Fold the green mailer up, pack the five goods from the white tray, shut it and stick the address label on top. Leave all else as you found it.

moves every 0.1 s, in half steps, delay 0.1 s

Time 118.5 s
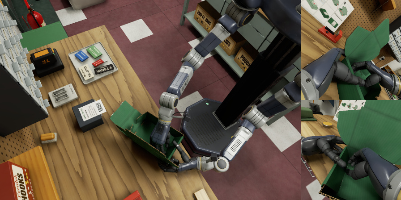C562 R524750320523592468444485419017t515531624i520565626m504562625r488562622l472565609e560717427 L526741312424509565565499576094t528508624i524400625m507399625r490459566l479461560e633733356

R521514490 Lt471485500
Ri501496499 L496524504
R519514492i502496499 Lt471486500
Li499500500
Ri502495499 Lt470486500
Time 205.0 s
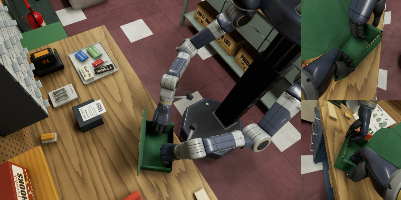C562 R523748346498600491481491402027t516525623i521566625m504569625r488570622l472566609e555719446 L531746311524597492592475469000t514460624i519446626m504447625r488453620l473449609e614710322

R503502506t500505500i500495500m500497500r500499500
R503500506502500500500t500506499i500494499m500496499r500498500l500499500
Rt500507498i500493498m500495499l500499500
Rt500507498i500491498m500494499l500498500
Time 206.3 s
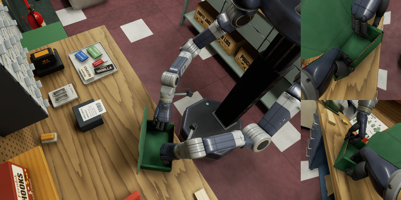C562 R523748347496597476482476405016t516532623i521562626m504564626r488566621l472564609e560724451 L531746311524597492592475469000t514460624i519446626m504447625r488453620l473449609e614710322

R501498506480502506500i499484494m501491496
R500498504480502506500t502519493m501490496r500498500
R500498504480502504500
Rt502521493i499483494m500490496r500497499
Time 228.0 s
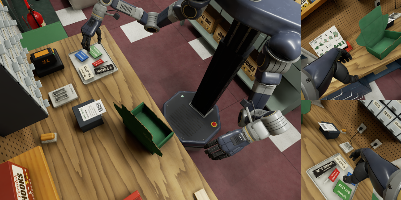C562 R430719448492598484443482420067t515507625i523590626m506588625r490540566l479539559e507714491 L568707312477597507587518547060t515491624i521416625m504416625r487415621l472413609e624729351

R404518533513514493500
R422540527512512495500
R445564519510508497500
R473574510t500499500
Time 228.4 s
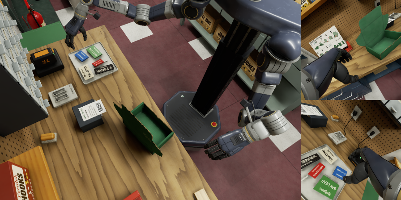C562 R407724455498600496433496425068t515506625i523589626m506589625r490540567l478539560e494701488 L568707312477597507587518547060t515491624i521416625m504416625r487415621l472413609e624729351

R494568505r500500499
R504544502
hold
hold
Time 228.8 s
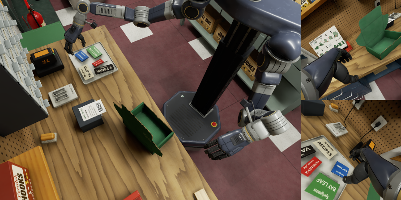C562 R403738457499600498432498426069t515505625i523589626m506589625r490540566l479539560e494702485 L568707312477597507587518547060t515491624i521416625m504416625r487415621l472413609e624729351

hold
R508526499t500503500i500498500m500497500e508510503
R512550499500502500500e514520501
R510552499i500497500
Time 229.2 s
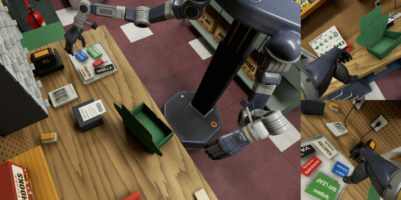C562 R403740456498600498432497426068t515505625i523589626m506588625r490540566l478539560e495703486 L568707312477597507587518547060t515491624i521416625m504416625r487415621l472413609e624729351

R506540497t500502500i500501500m500498500l500500499
R504532498t500508500i500498500m500496500r500500498l500500498
R504526500t500501500i500501500m500499500r500500501l501500500
R502514502t500506500i500497500m500497500r500500499l501500499
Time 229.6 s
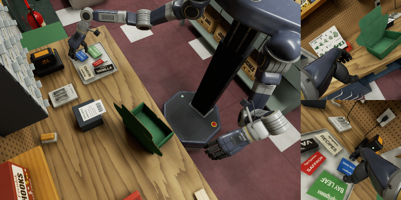C562 R404750456499600498432498427061t515509625i523587626m506585625r490540565l478539559e497707485 L568707312477597507587518547060t515491624i521416625m504416625r487415621l472413609e624729351

R502504500t500496500i501499500m500502500r500500501l500500501
hold
Rl500500501
hold
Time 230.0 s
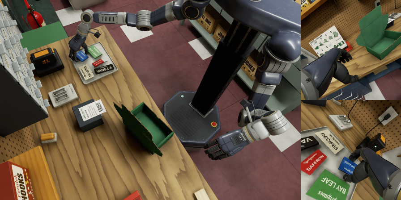C562 R404753456499600498432497427060t515510625i524585626m506585625r490540566l478539559e497707484 L568707312477597507587518547060t515491624i521416625m504416625r487415621l472413609e624729351

hold
R504496500
R504494500
hold
hold
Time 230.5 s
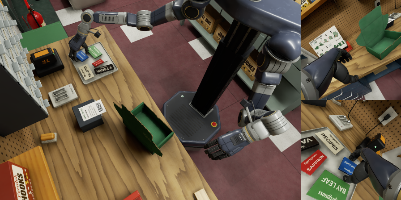C562 R404752456499600498432497427062t515508625i524585626m506585625r490540566l479539560e497707484 L568707312477597507587518547060t515491624i521416625m504416625r487415621l472413609e624729351

hold
Rt500504500i500497500m500495500
hold
Rt500504500m500495500
Rt500504500i500496500m500495500
Ri500496500m500495500
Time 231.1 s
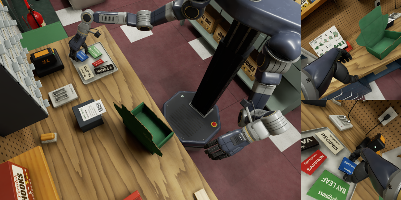C562 R404752456499600498432497427055t515512625i524583626m506581625r490540566l479539560e497707484 L568707312477597507587518547060t515491624i521416625m504416625r487415621l472413609e624729351

Rt500504500i500496500m500495500
Rt499504500i500494500m500495500
Rt499499500i500494500m501500500
Ri500493500
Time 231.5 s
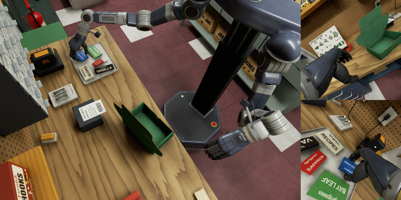C562 R404752456499600498432497427048t515514625i524578626m506576626r490540566l479539560e497707484 L568707312477597507587518547060t515491624i521416625m504416625r487415621l472413609e624729351

Rt500504499i499498499m500498499
Rt501511499i499498499m500495499r500500498l500500498
Rt502515498i499496499m499493499r500500497
Ri499494499l501500497
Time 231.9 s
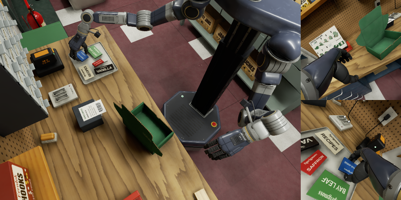C562 R404752456499600498432497427047t515514624i524575626m506576625r490540566l479539559e497707484 L568707312477597507587518547060t515491624i521416625m504416625r487415621l472413609e624729351

Ri500493499m500493498r500500497l501501497
Rt500512498r500500497
Rr500500497l501500498
Rr500500497l500500498
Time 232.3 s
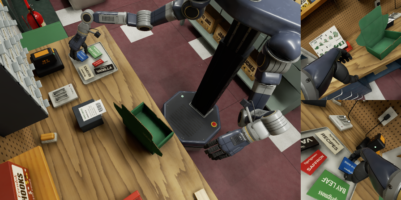C562 R404752456499600498432497427045t516515624i524575625m506575625r490540562l479540556e497707484 L568707312477597507587518547060t515491624i521416625m504416625r487415621l472413609e624729351

hold
Ri499494499r500501497l500500498
hold
Rl500501498
hold
R502496502r499501499
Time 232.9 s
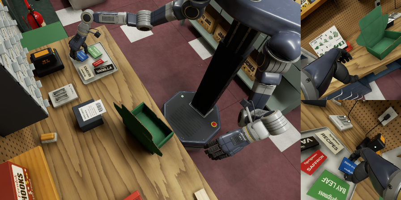C562 R404752456499600498432497427045t515515624i524575625m507575625r490541557l479540552e497707484 L568707312477597507587518547060t515491624i521416625m504416625r487415621l472413609e624729351

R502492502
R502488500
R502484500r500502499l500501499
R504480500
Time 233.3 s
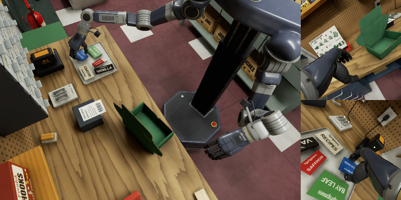C562 R404751456499600498432497427045t515515624i524575625m507575625r490542557l478541552e497707484 L568707312477597507587518547060t515491624i521416625m504416625r487415621l472413609e624729351

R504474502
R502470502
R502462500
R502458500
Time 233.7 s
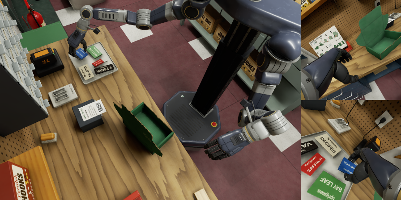C562 R404745456498600498432497427045t515515624i524575625m507575625r490543556l478542551e496706485 L568707312477597507587518547060t515491624i521416625m504416625r487415621l472413609e624729351

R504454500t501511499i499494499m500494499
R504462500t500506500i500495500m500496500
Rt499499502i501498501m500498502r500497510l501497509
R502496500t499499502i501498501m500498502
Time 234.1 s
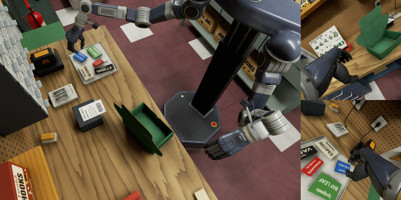C562 R404738456498600498432497427024t516528623i523568624m506567624r490543556l478542551e495704486 L568707312477597507587518547060t515491624i521416625m504416625r487415621l472413609e624729351

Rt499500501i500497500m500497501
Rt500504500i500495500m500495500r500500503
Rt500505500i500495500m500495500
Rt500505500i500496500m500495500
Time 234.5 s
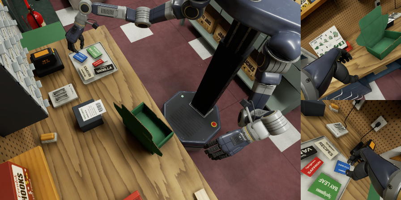C562 R404737456499600498432497427019t515529624i524563625m506563625r490540566l479539560e495704486 L568707312477597507587518547060t515491624i521416625m504416625r487415621l472413609e624729351

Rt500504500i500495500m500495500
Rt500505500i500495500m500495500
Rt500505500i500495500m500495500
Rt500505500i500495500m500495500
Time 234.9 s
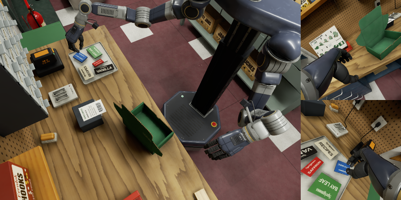C562 R404737456499600498432497427007t515535624i524557625m506557625r490540566l479539560e495704486 L568707312477597507587518547060t515491624i521416625m504416625r487415621l472413609e624729351

Rt500505500i500495500m500494500
Rt500499500i500500501m500503500
R502500498500498502500t500488500i500513501m500514500
R502504498t500479500i500524501m500519500
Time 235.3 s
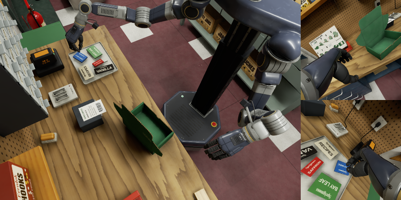C562 R404737456498600498432497427001t515538625i524554626m507554625r490540566l479539560e495704486 L568707312477597507587518547060t515491624i521416625m504416625r487415621l472413609e624729351

R502506498500496500500t500474500i501530500m500526500
R502504500500496500500t500478500i499520499
R502502500500496500500i499512499m500516500
R504504500500496500500i499505499
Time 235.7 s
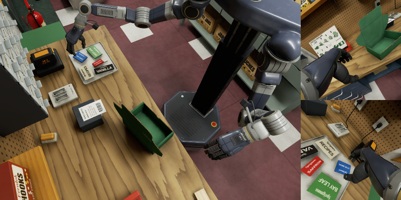C562 R404739456498600498434497425057t515510625i524584626m507582626r490540566l479539560e495704486 L568707312477597507587518547060t515491624i521416625m504416625r487415621l472413609e624729351

R504504498500496500500
R502504498500496500500
R502502498500496500500
R502504500500496500500
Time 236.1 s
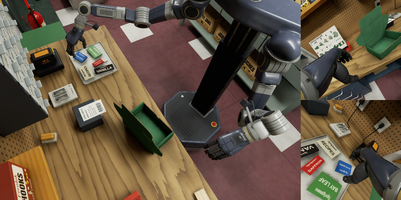C562 R404740455499600498436497423066t515507625i523588626m507587626r490540566l479539560e494703485 L568707312477597507587518547060t515491624i521416625m504416625r487415621l472413609e624729351

R502504500
R502504498500496502500
R502504498
R502504500500496500500
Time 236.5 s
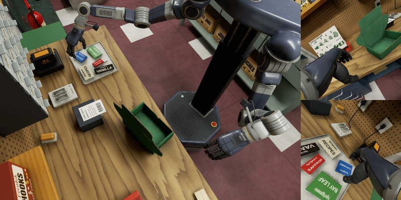C562 R404742455498600498439497421066t515506625i523588626m507587626r490540566l479539560e494703485 L568707312477597507587518547060t515491624i521416625m504416625r487415621l472413609e624729351

R502502500
R502502498500496500500
R504504498500496500500
R504504498500496500500
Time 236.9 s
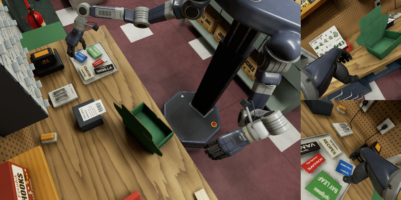C562 R404743455499600498441497420066t515506625i523588626m507587626r490540566l479539560e493702484 L568707312477597507587518547060t515491624i521416625m504416625r487415621l472413609e624729351

R502504498
R502502500500496500500
R502504500
R502504500500496502500
